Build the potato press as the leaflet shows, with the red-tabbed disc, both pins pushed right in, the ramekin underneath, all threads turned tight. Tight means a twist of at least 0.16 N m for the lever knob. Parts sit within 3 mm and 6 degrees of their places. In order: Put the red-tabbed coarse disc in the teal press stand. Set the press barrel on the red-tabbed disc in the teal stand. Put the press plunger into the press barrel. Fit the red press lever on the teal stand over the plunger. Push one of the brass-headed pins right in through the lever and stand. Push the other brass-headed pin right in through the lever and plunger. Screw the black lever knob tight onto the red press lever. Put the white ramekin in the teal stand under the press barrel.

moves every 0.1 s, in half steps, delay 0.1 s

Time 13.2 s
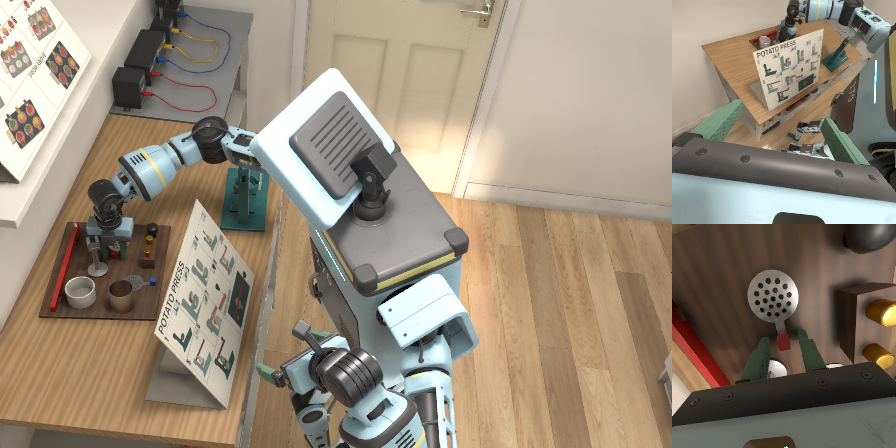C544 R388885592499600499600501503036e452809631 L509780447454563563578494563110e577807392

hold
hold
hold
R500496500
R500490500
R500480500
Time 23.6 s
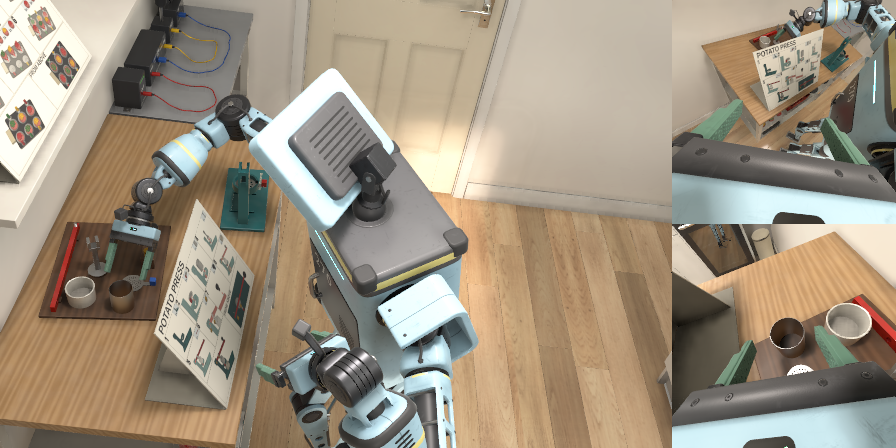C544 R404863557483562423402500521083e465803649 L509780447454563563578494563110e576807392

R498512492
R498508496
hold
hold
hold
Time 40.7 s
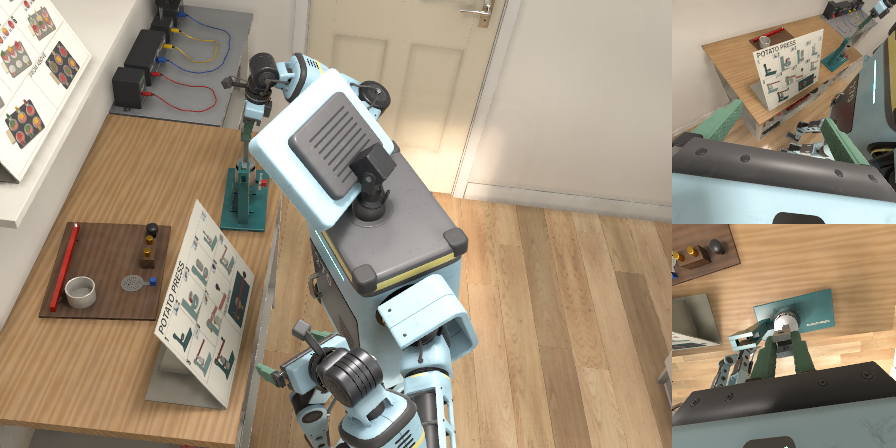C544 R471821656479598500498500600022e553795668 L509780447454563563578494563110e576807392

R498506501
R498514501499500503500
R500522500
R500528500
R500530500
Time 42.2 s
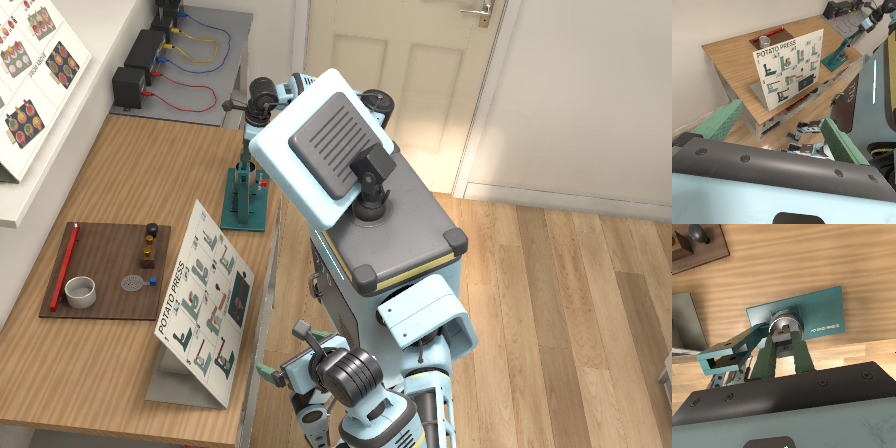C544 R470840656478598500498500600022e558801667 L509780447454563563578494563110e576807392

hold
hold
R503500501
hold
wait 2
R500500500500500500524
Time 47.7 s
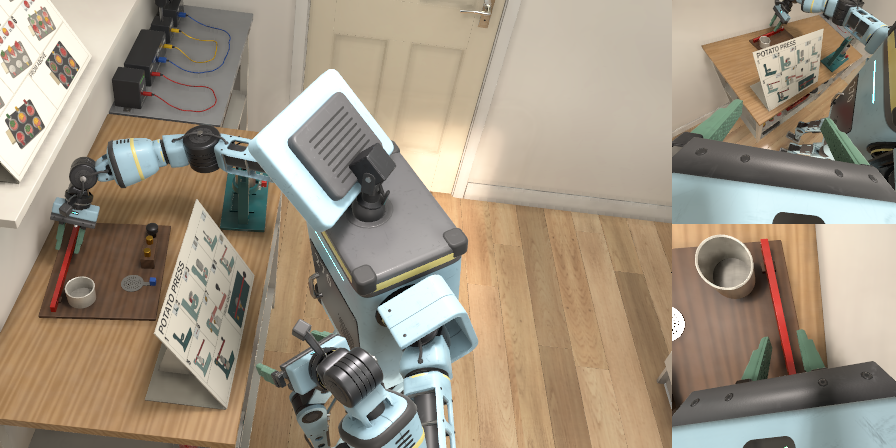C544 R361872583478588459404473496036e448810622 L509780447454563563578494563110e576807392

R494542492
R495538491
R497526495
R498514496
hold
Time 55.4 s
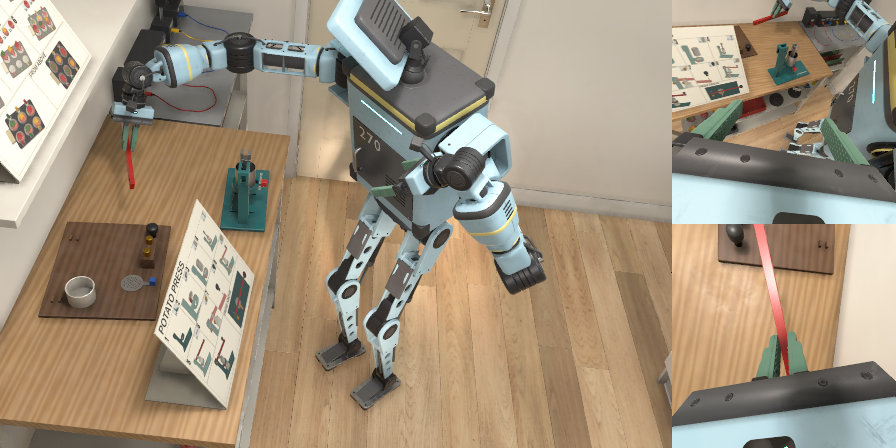C544 R384854669488588454407474474012e460802728 L561780572441563550561494579110e639807534

hold
hold
hold
hold
hold
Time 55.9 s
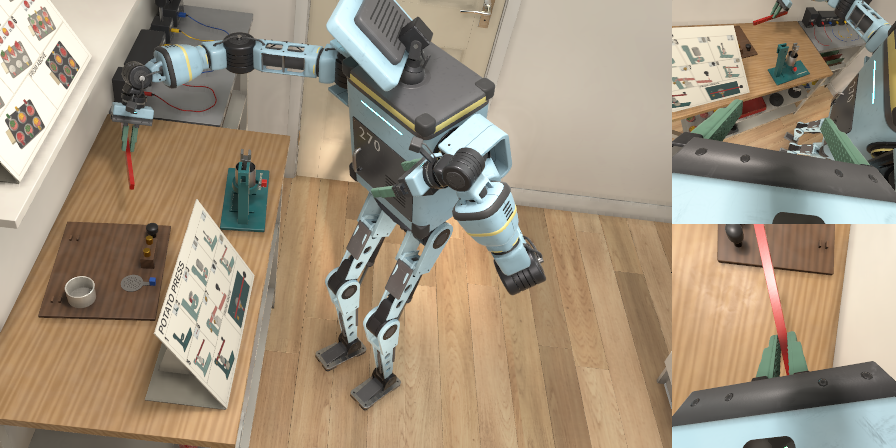C544 R384854668488588454407474474012e460802728 L561780572441563550561494579110e639807534

hold
hold
R511496501
R523490502500502498500
R540484502501504496500
R554478503501504496500
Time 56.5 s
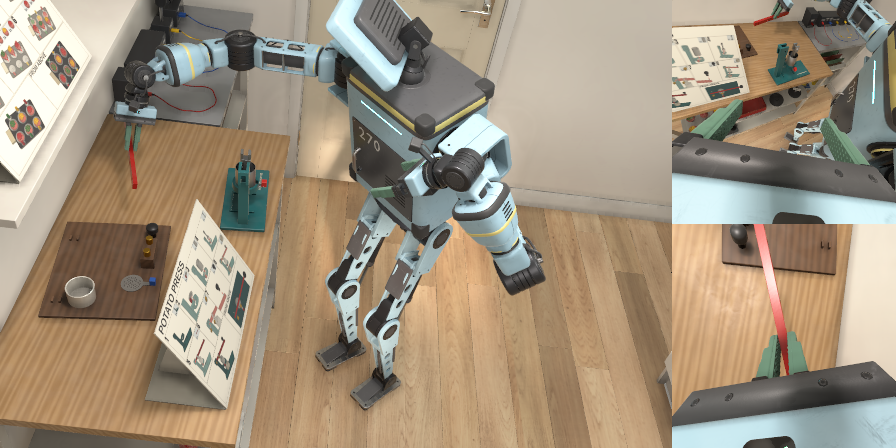C544 R388853669488588455407475475012e460802731 L560780572441563550561494579110e639807534

R576472506500506494500
R595464507500508492500
R601462508501508489500
R602462505501508489500
R604462505501508489500
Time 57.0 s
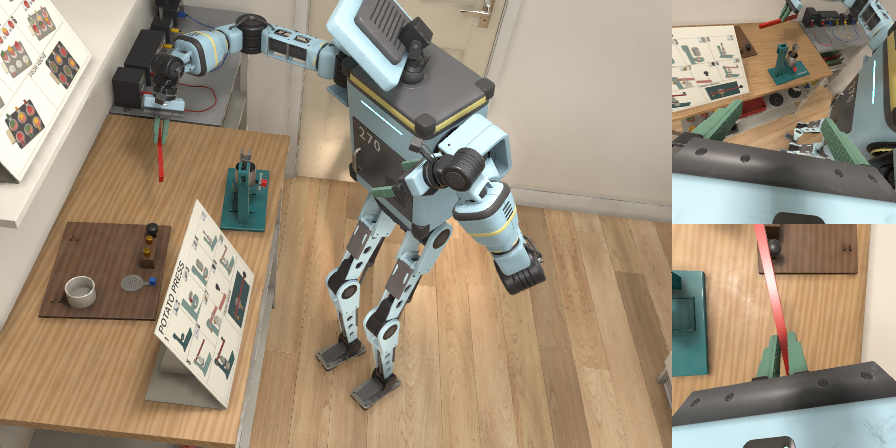C544 R410844670491590456404481481012e466798749 L561780572441563551561494579110e639807534

R607460506501508489500
R603460507502508491500
R601460508502508491500
R603458507501508489500
R605458507501508489500
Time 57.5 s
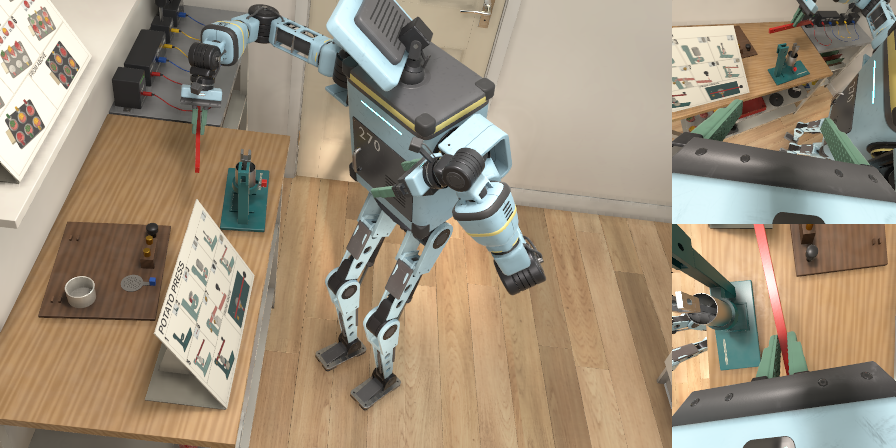C544 R438834671494591458401489489012e474796762 L561780572441563551561494579110e639807534

R602460505501508489500
R598464506502508491500
R590472506502508491500
R578482505502506491500
R556494502500504494500
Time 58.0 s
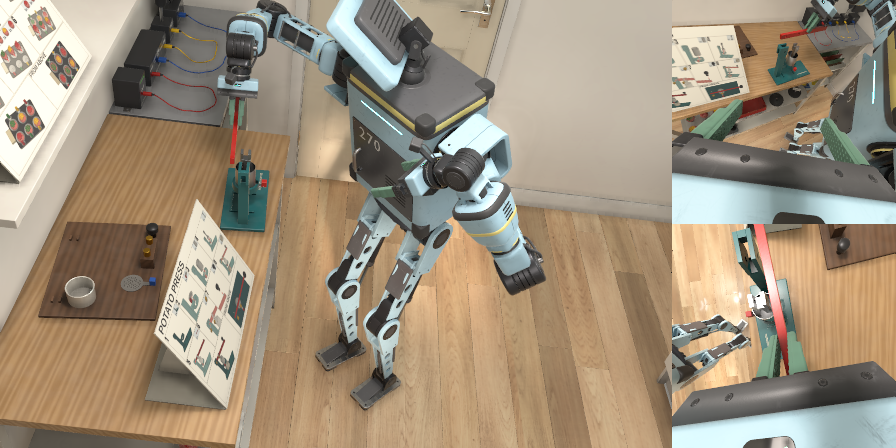C544 R464826673498592460400497497012e478794768 L561780572441563550561494579110e639807534

R537500501499504496500
R519506501
R506508500
R502506500
hold
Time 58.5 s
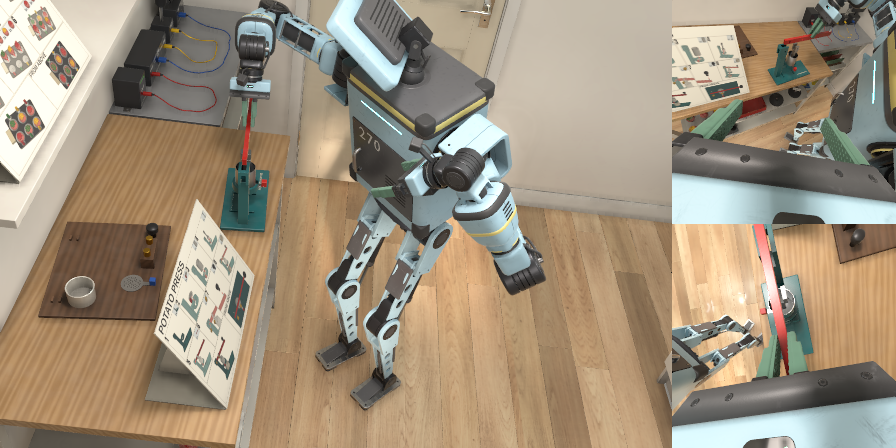C544 R471827673500592460400499499012e480795770 L561780572441563550561494579110e639807534

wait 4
R500500498
hold
hold
R500498500
hold
hold
R498502500
R498506500
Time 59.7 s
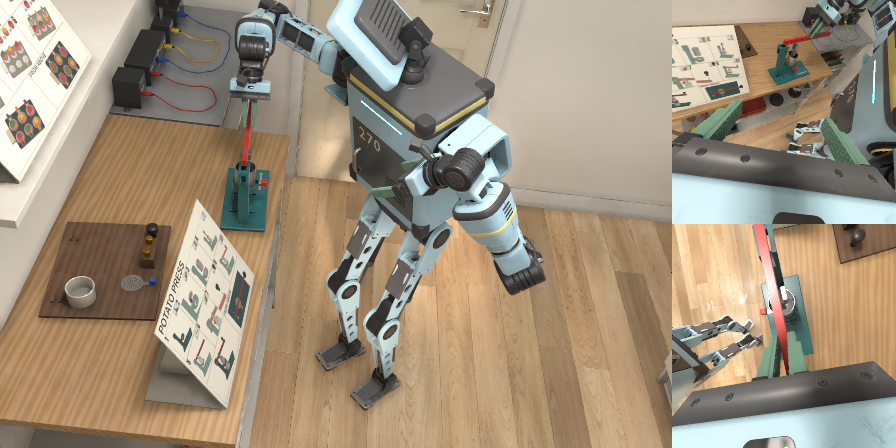C544 R471827673500592460400499499012e479795770 L561780572441563550561494579110e639807534

R498510500
R500514500
R500514500
R500514500
R500516500
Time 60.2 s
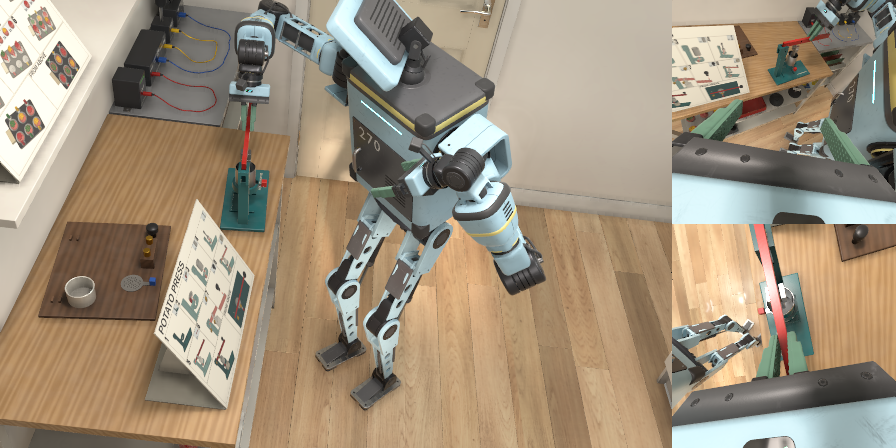C544 R470830673500592460400499499012e480795770 L561780572441563550561494579110e639807534

R500516500
R500510500
hold
hold
hold
R500504500502500501500
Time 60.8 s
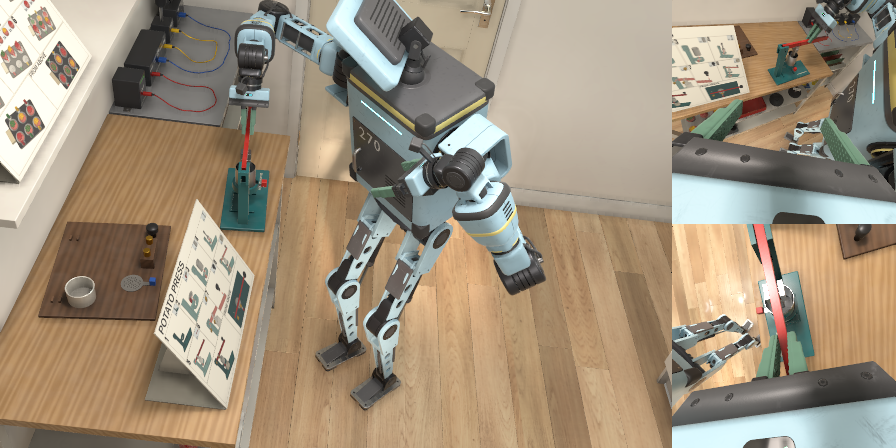C544 R470833673500592460400499499012e480796770 L561780572441563550561494579110e639807534

R500508500
R500512500502500501500
R501514498
R500510494500500502500
R501504489500500502500
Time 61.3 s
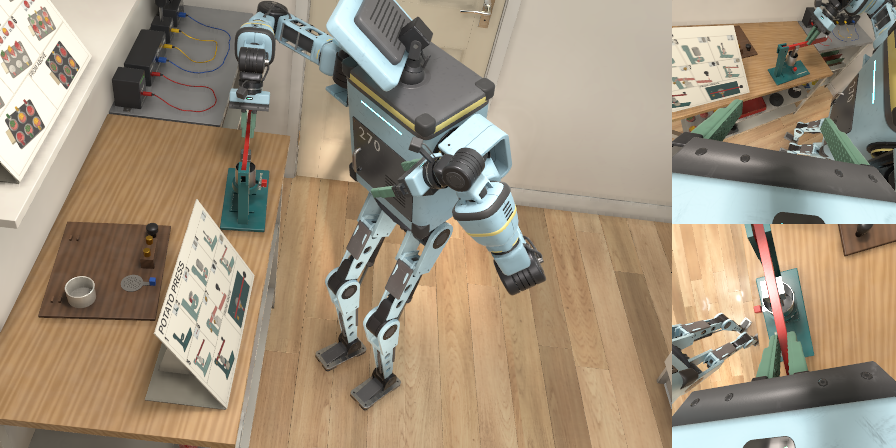C544 R470836672499592461400498499012e480796770 L561780572441563550561494579110e639807534

R501500487e491492488
R500500485
R499498486
R501500489
hold
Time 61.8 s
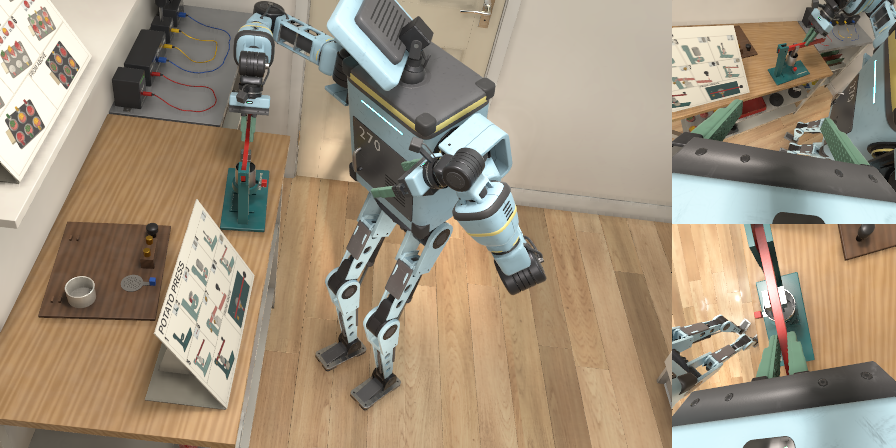C544 R470837669498592462400497499012e477795767 L561780572441563550561494579110e639807534

hold
hold
R500500500500500500525
hold
hold
hold
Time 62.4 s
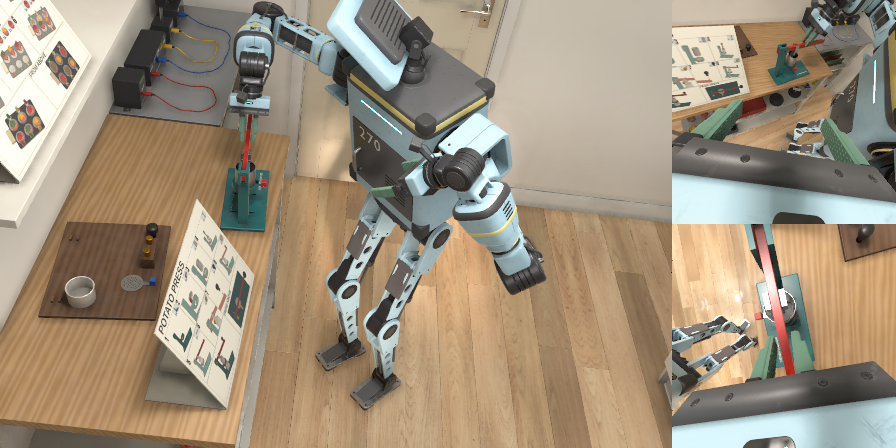C544 R470837668498592462400497499029e476795766 L561780572441563550561494579110e639807534

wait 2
R500498500
R500492502
R499480504
R500470506
R497462505
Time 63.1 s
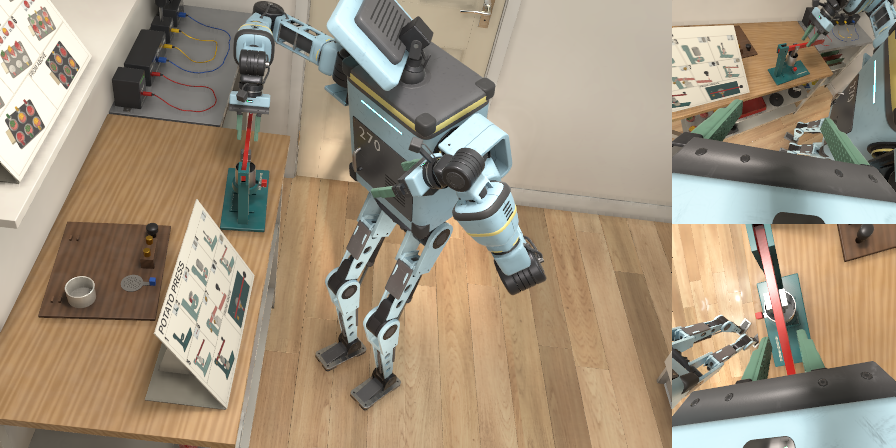C544 R470835669498592462400497499037e477795766 L561780572441563550561494579110e639807534

R492458502498500499500
R484462492491498496500
R470478479484498496500
R456496464480498493500
R447512452473496490500
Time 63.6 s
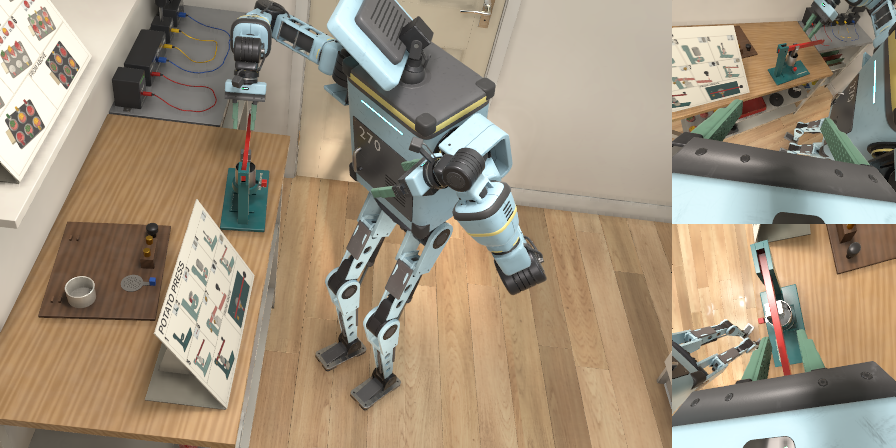C544 R467825668500590456400499498037e477794766 L561780572441563550561494579110e639807534

R438524441468496489500
R432530435466498488500e482512476
R431530429464500488500e478512468
R432526424462502489500
R434526420464506486500
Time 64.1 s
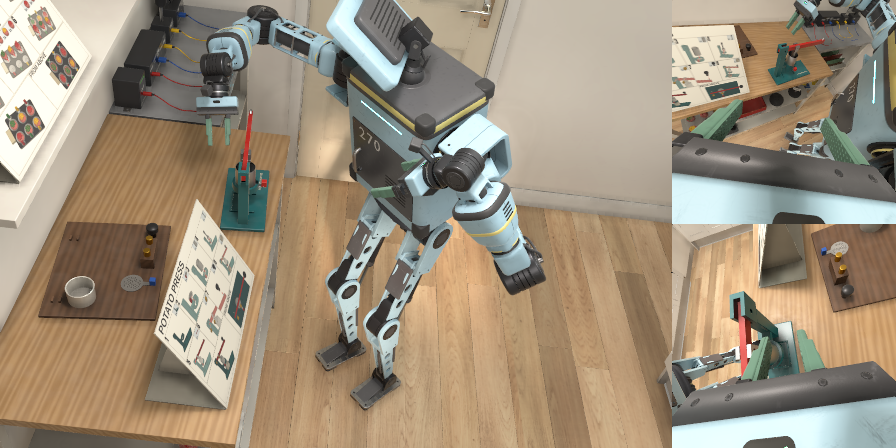C544 R450831652510573433401508494037e472797760 L560781572441563550561494579110e639807534

R438526417466510486500
R445524413470514489500
R453522411479518489500
R457526410488524493500e474516430
R459530409497528497500e475500424
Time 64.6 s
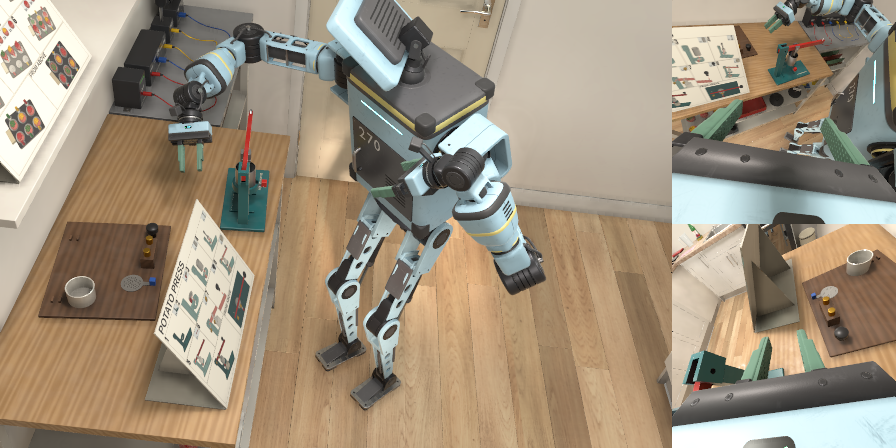C544 R434838630510551415402519500037e465805745 L560780572441563550561494579110e639807534

R461538411506530500500e477482415
R463544417516530504500
R463544427521530509500
R462546439523528511500
R462542446524524513500
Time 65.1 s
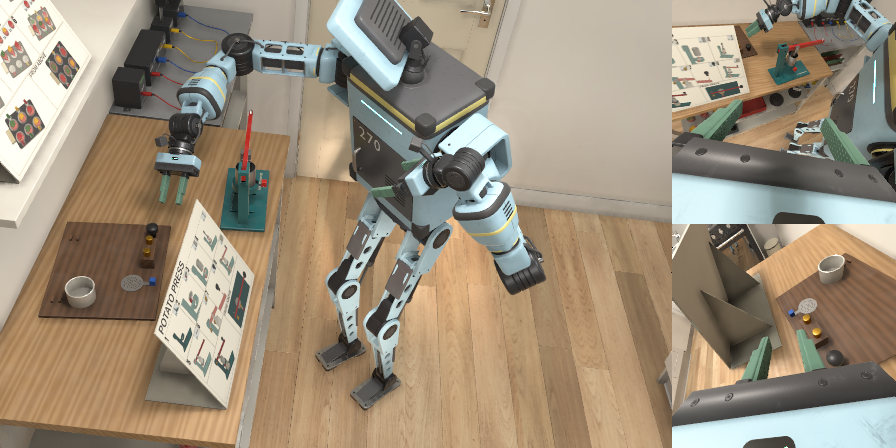C544 R424848607488557419405516526037e459800722 L561780572441563550561494579110e639807534

R463536452522522513500
R468530456519518512500
R475526465515514509500
R483524473510510506500
R489522482
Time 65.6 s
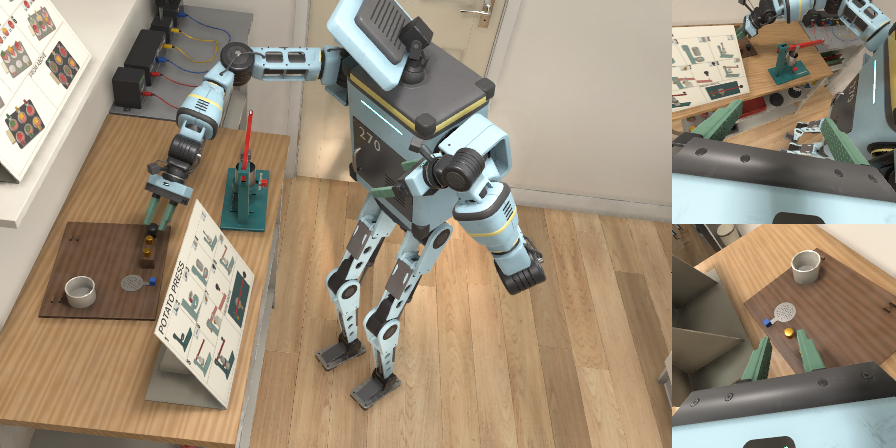C544 R415857594469568434410502544037e460794698 L561780572441563550561494579110e639807534

R495520489
R496516493
R497510495
hold
hold
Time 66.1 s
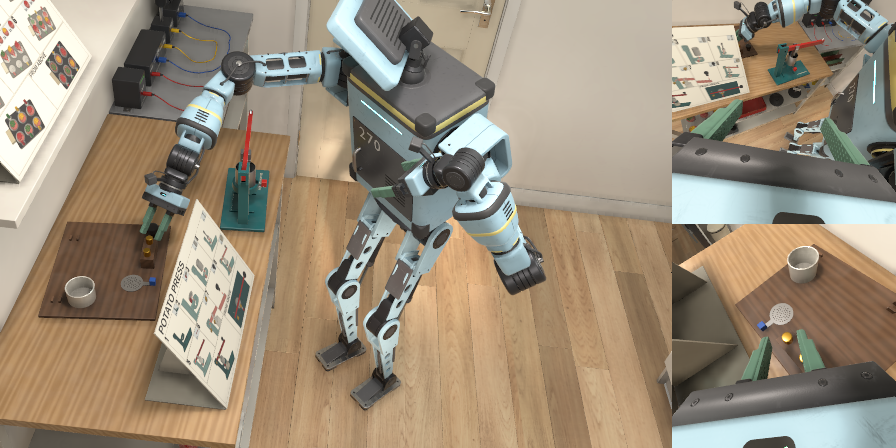C544 R414862591467569436411500546037e461797693 L561780572441563550561494579110e639807534

hold
R500508498
R497518495
R493532489
R490538486
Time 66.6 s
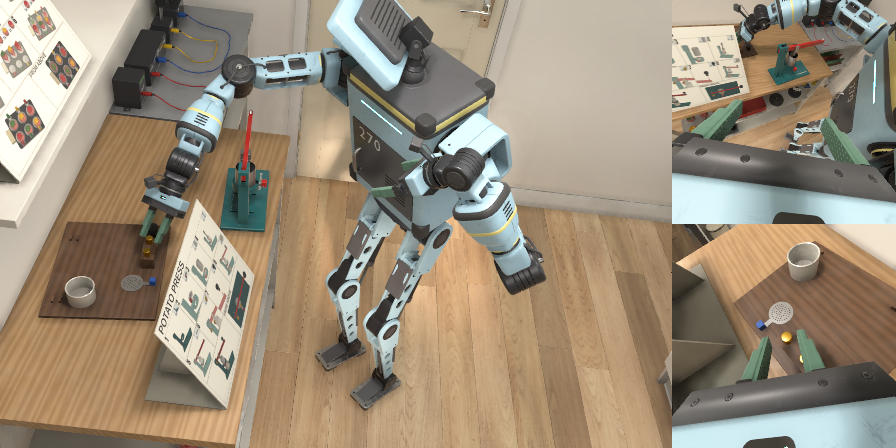C544 R413865591467569436411500546037e462799692 L561780572441563550561494579110e639807534

R492540485
R495532487
R494524491
R497514495
hold
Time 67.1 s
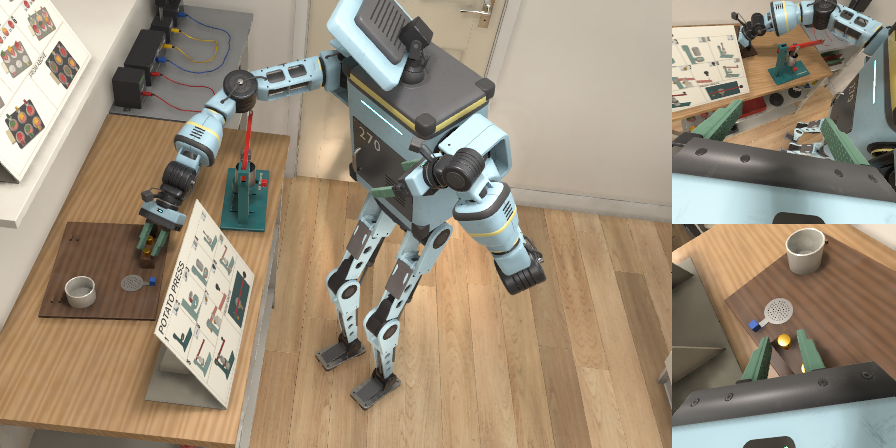C544 R411873587467569436411500546037e464807686 L561780572441563550561494579110e639807534

hold
R500500500
hold
R500500498500500500464
hold
R500500500
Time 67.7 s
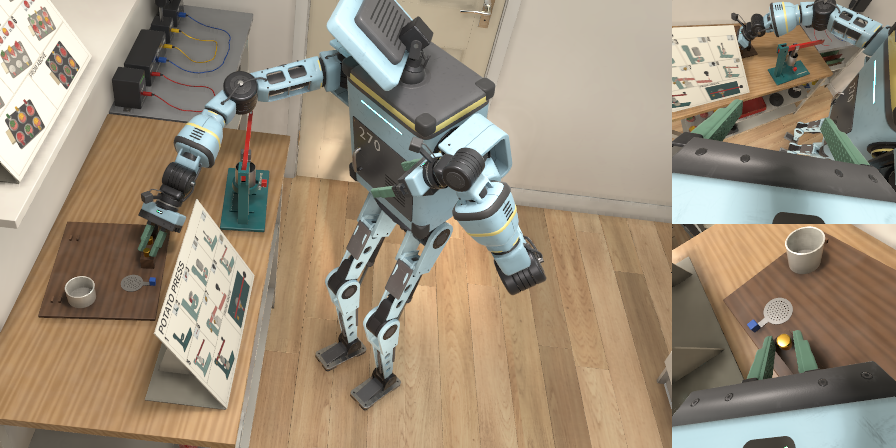C544 R411874587467569436411500546020e464808686 L561780572441563550561494579110e639807534

hold
hold
R500494500
R500486500
R500472500
R500460502
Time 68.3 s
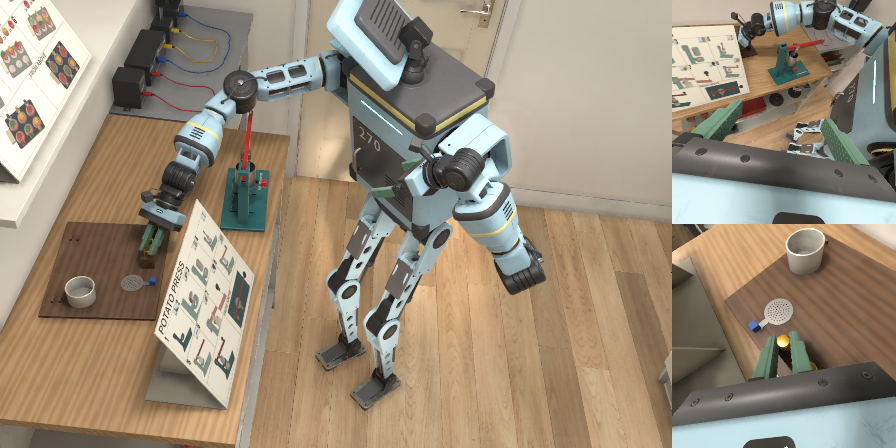C544 R411873587467569436411500546018e464807686 L561780572441563550561494579110e639807534

R500450502
R499446502
R495448505500498502500
R490452511501494504500
R490458519501488506500
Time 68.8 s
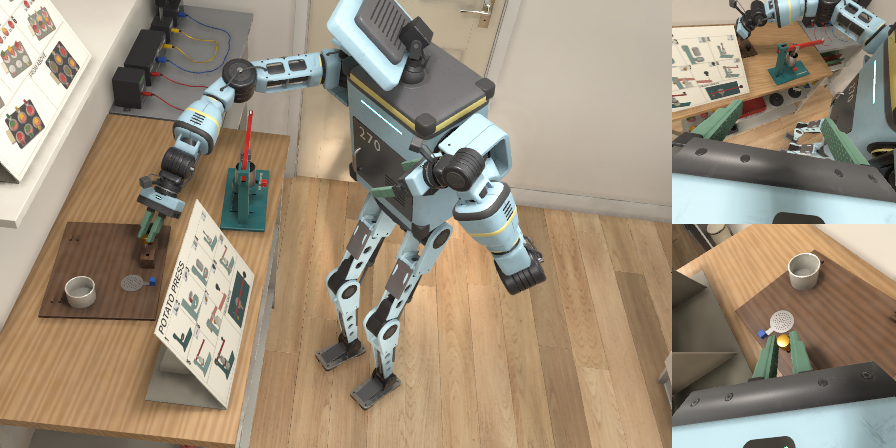C544 R411860588466569436411499545018e463799689 L561780572441563550561494579110e639807534

R492464527502484510500
R494464533503478514500
R499462535502472518500
R503466538502468518500
R505466538504468517500
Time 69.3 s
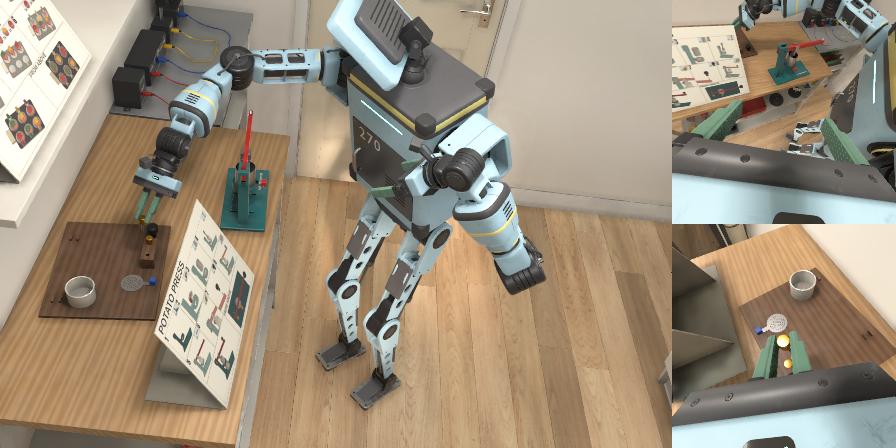C544 R409849595470567432405488529018e460796700 L561780572441563550561494579110e639807534

R507464537505470519500e495486547
R511462536505470521500
R515464535506470523500
R519468534506470523500
R520468532506470523500
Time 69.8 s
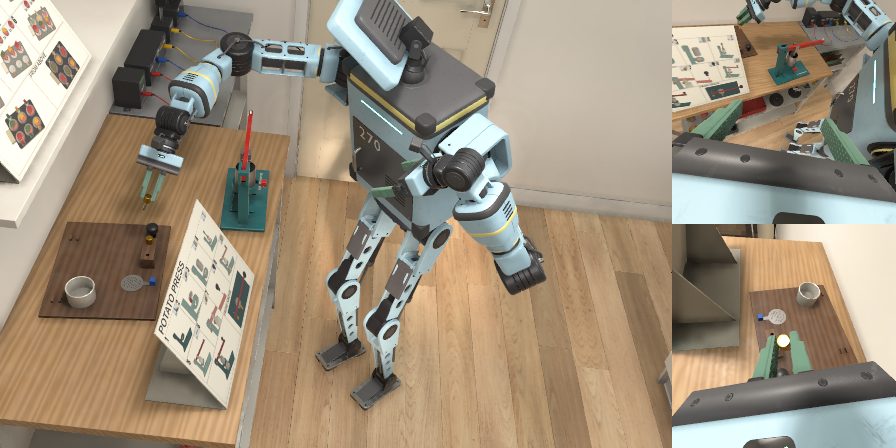C544 R412840605477565428405468501018e459793713 L561780572441563550561494579110e639807534

R522468530506470525500
R526470529508472525500
R530474528508474525500
R533474525508474525500
R534478522508476525500
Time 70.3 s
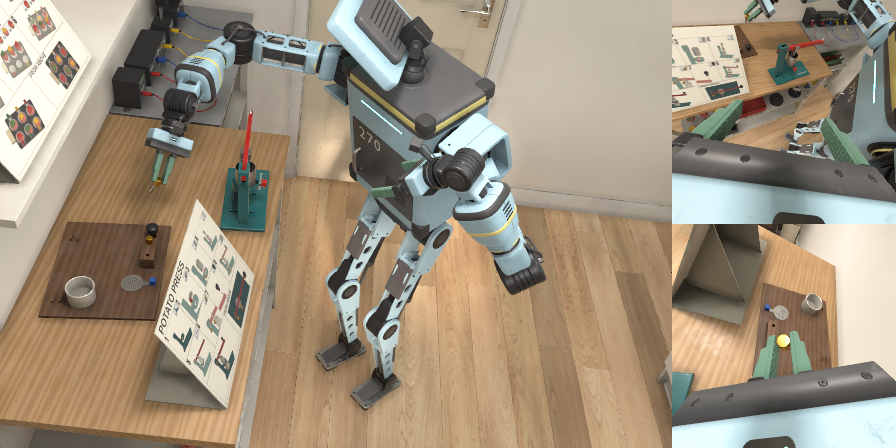C544 R418832613481566427418448474018e460790724 L561780572441563550561494579110e639807534

R536478522509478527500
R540480521509478529500
R546482517510478531500
R549484516512478530500
R551486516514480530500e507478519
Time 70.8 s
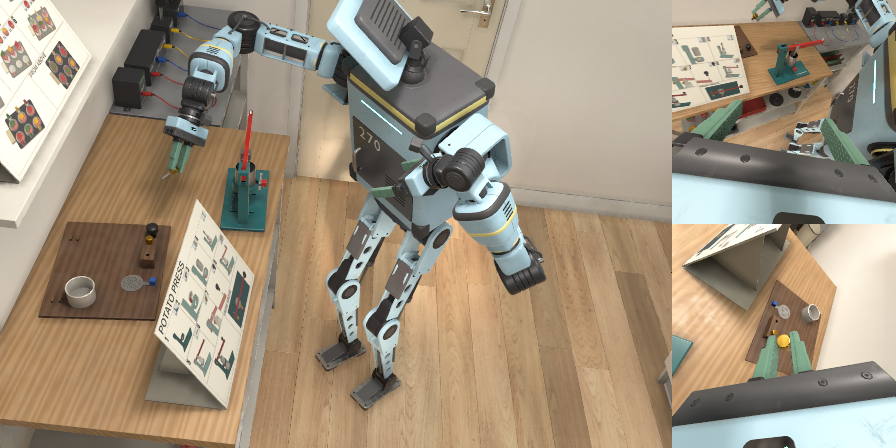C544 R429826619479567428442433454018e461787733 L561780572441563550561494579110e639807534

R555488513514484532500e507474513
R554490511514486530500
R554488511514486530500
R559498512516488529500
R562496509518490531500
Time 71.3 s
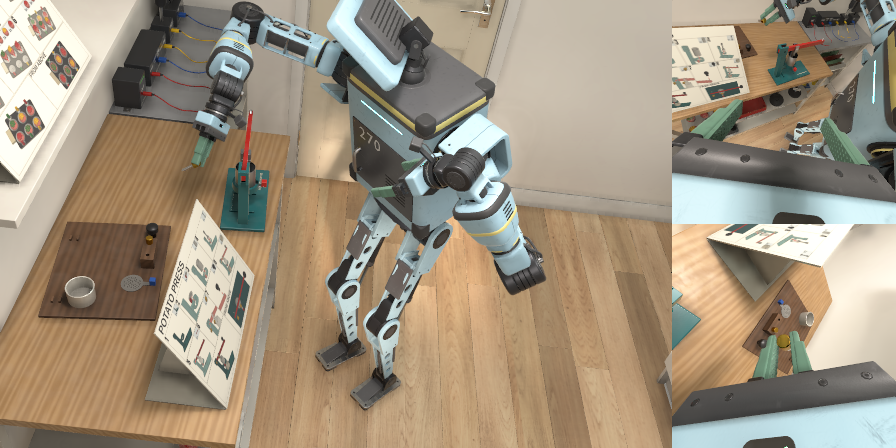C544 R443823623470568434471427438018e463781736 L561780572441563550561494579110e639807534

R564498509520492532500
R566498508522492532500
R564502509526496529500e501458448
R560504510527498526500
R558504510529500526500
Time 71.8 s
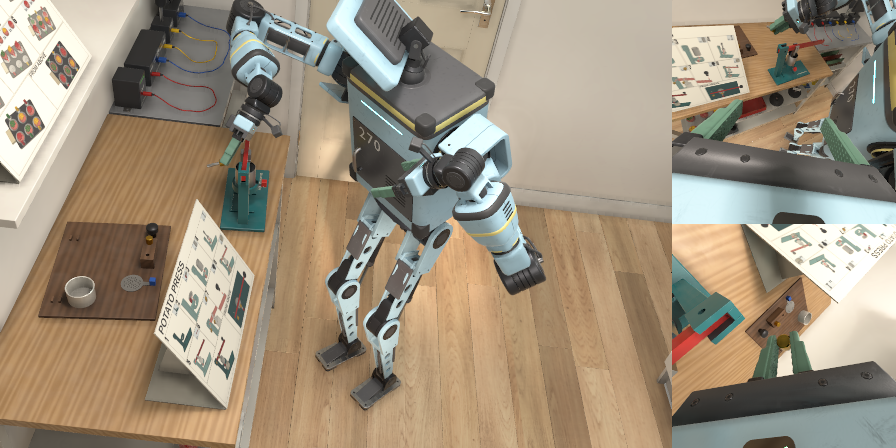C544 R460822625455570444495436423018e463774729 L561780572441563550561494579110e639807534

R557504513529500526500
R553506514530502521500
R547506515531504517500
R543506516533504515500e528458421
R542506518534504514500
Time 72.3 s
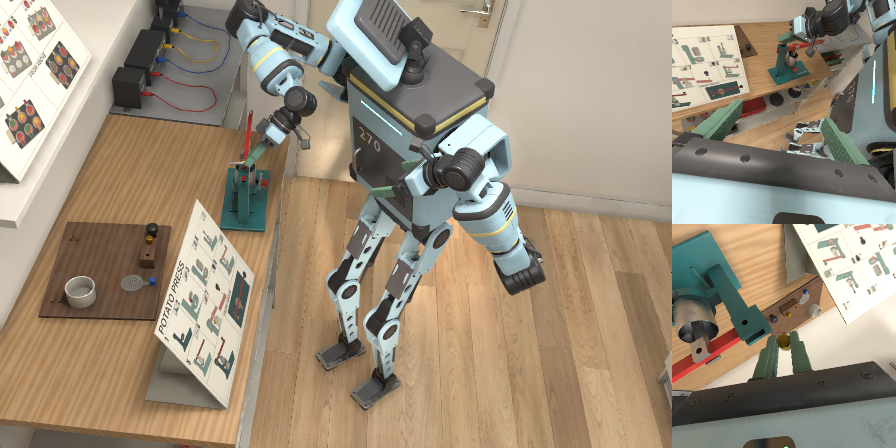C544 R475824628440571464506459409018e466763709 L561780572441563550561494579110e639807534

R538508521536506512500
R537512524537506507500
R536522520533506506500
R537532517524504506500
R530542513517504504500
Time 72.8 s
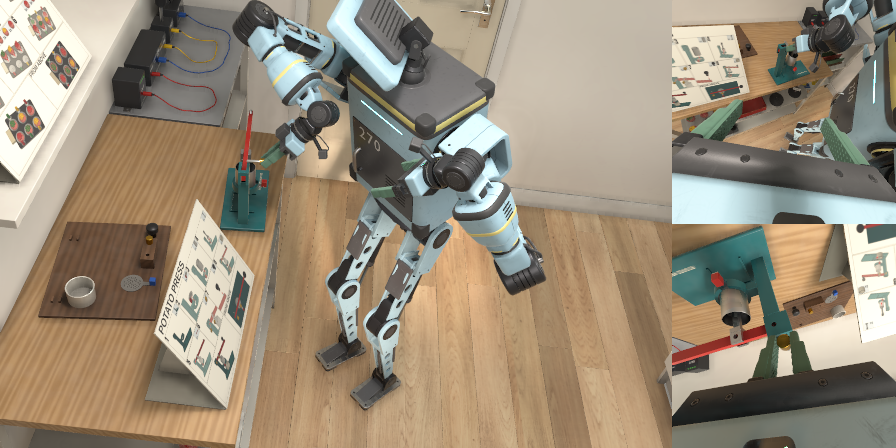C544 R486827634432572490504490401018e474757689 L561780572441563550561494579110e639807534

R519544510511502501500
R508540506
R501532504502500500500
R496520501
R492510500
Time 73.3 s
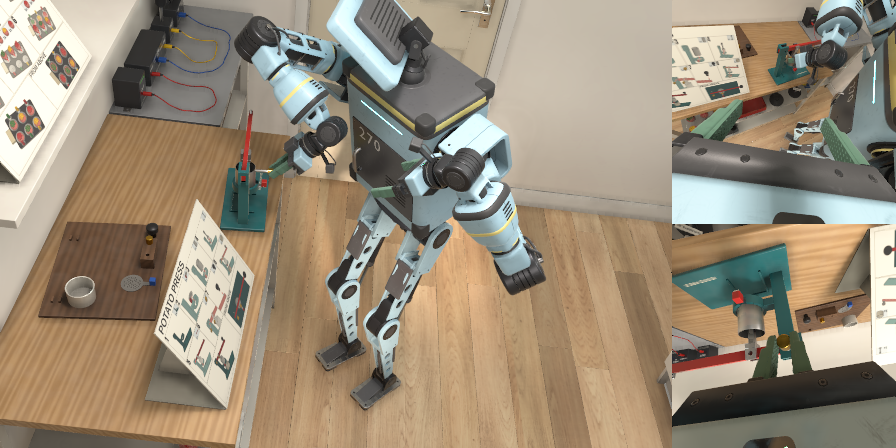C544 R490838636430572498502500400018e476762679 L561780572441563550561494579110e639807534

hold
hold
hold
R498500500
R494500500498500500500
R488500501
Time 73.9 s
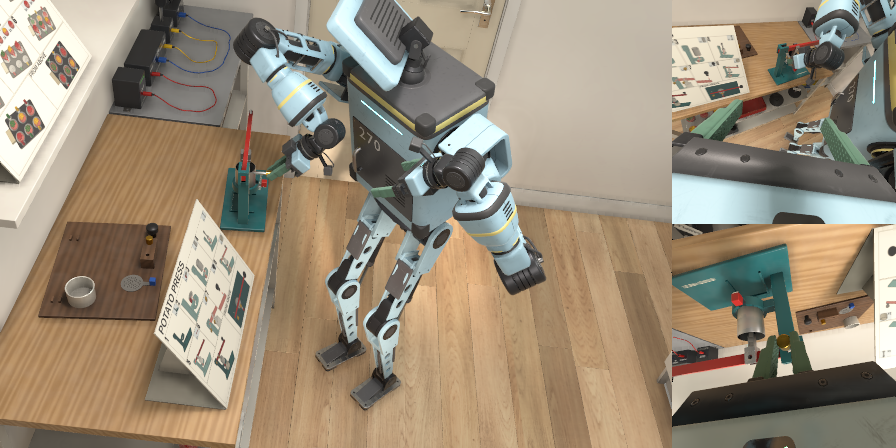C544 R489839636430572498502500400018e475762679 L561780572441563550561494579110e639807534

R484500502499500502500
R482500500
R481500499
R481500499e495494514
R480500501
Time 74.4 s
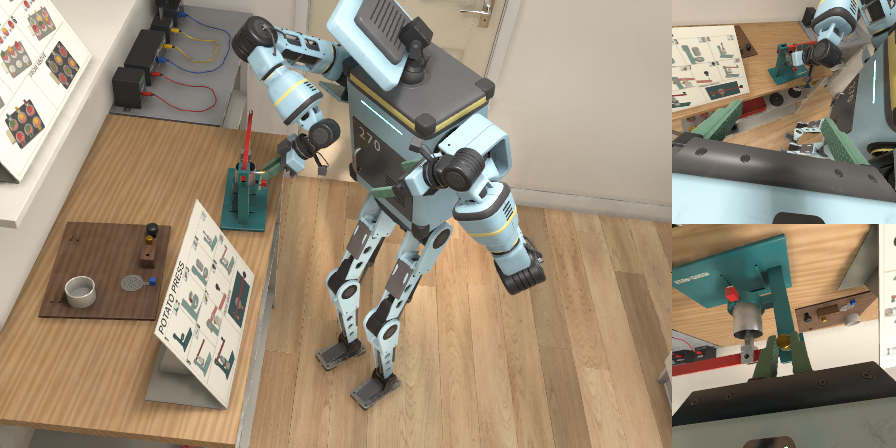C544 R485839636430571498502499400018e473763682 L561780572441563550561494579110e639807534

R480500501
R479500499
R481500499
R482500500
R485500500
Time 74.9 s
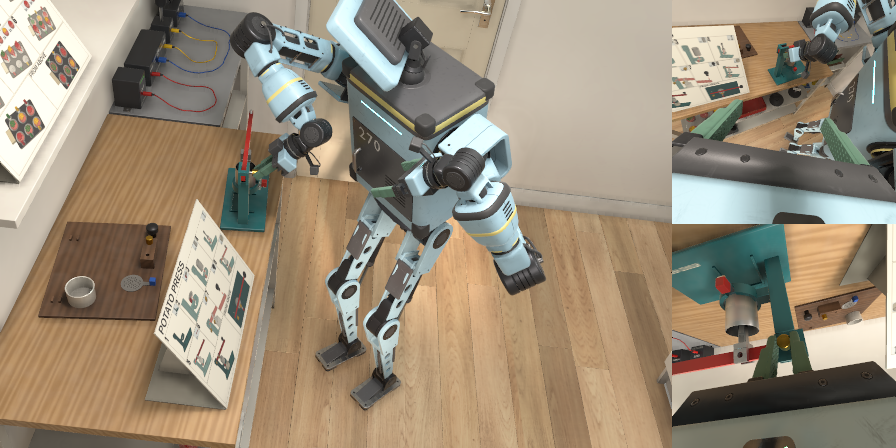C544 R480839636430571498502499400018e472762686 L561780572441563550561494579110e639807534

R490500500
hold
hold
hold
R494500500500500500518
hold
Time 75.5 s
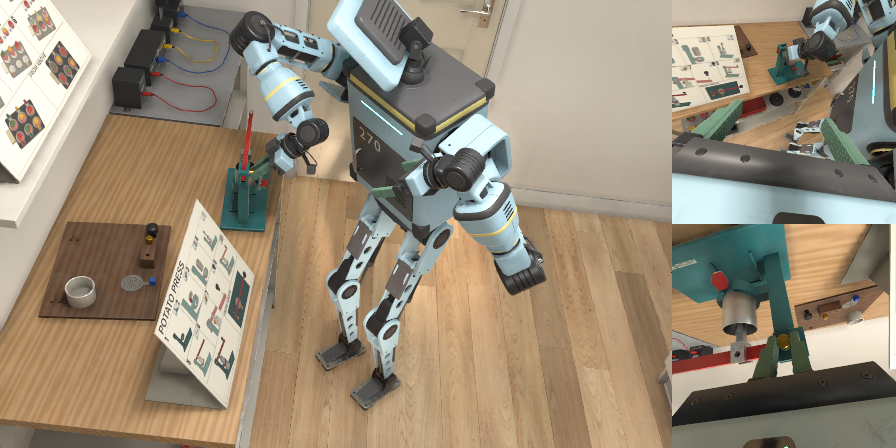C544 R478839636430571498502499400018e471763688 L561780572441563550561494579110e639807534

hold
hold
R500498500
R502492500
R506482500
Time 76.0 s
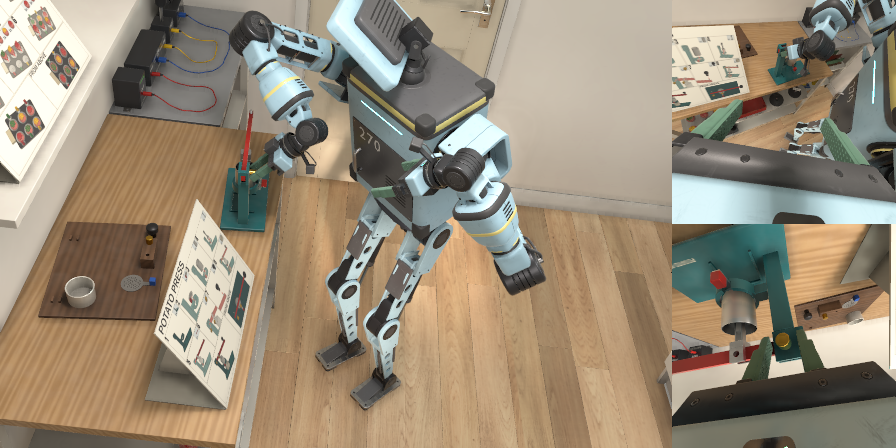C544 R477839636430571497502499400036e471762688 L561780572441563550561494579110e639807534

R513470501
R516458500500502502500
R519452501
R516452500496506501500
R513454501492512502500
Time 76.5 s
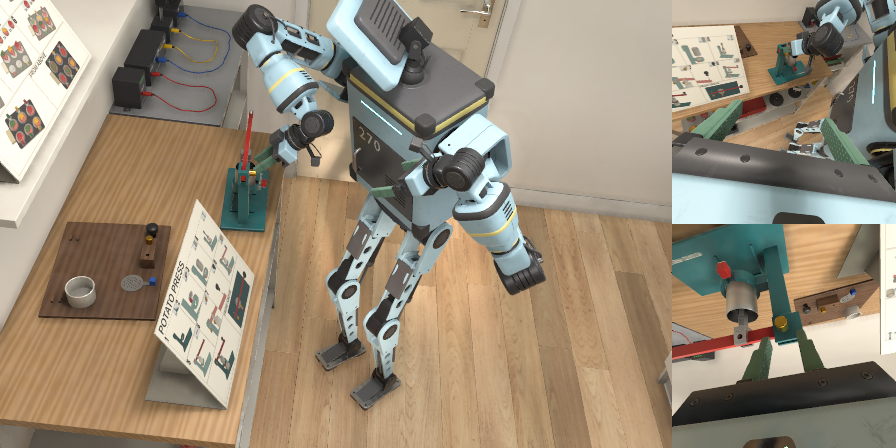C544 R481830636429571498502499400036e473757689 L561780572441563550561494579110e639807534

R511460501490520502500
R508468500486526501500e521472495
R504476499482530502500e531462492
R500480498481532505500e527468491
R497486497481532505500e516484490
